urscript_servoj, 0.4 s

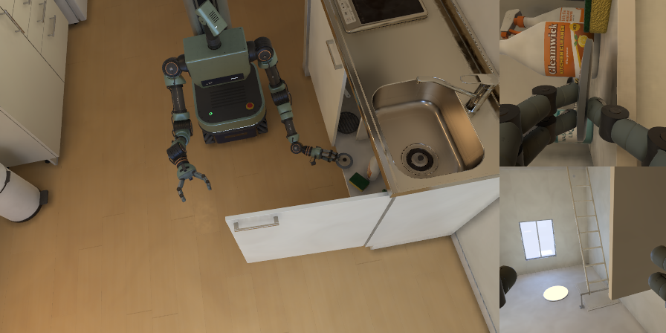R joints 43 4 90 28 -47 -108, 785 -191 479, 95 30 -1, -30 95 -1, 105, tips 0 -62 146, 12 61 146, -12 61 147. L joints 10 11 53 -96 -57 122, 540 544 30, 50 87 0, 0 0 -100, 2, tips 0 10 144, 12 -9 146, -12 -10 146. Torso joints 63. Camera 1495 103 2041, -45 -2 -89, 16 98 -11
servoj([0.7531, 0.0672, 1.5774, 0.4883, -0.8133, -1.8796]) # right
rq_move(42) # right
set_thumb([0.000, -0.062, 0.146]) # right
set_index([0.012, 0.061, 0.146]) # right
set_middle([-0.012, 0.061, 0.147]) # right
servoj([0.1791, 0.1945, 0.9250, -1.6836, -0.9964, 2.1220]) # left
rq_move(251) # left
set_thumb([0.000, 0.010, 0.144]) # left
set_index([0.012, -0.009, 0.146]) # left
set_middle([-0.012, -0.010, 0.146]) # left
set_torso([0.063])

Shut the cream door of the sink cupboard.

set_index([0.012, 0.061, 0.147]) # right
servoj([0.1172, 0.1927, 1.0509, -1.6344, -0.9811, 2.0477]) # left
rq_move(255) # left
set_thumb([0.000, -0.013, 0.131]) # left
set_index([0.012, 0.010, 0.137]) # left
set_middle([-0.012, 0.008, 0.138]) # left
